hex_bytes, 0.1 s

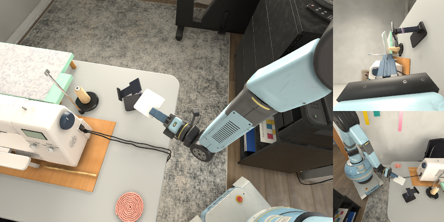R -38 593 301, -80 9 60, 23 96 16, 2. Camera 753, 1 89 46, 100 -2 0

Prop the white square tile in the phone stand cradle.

7737BC88C7D48D67B5FF0
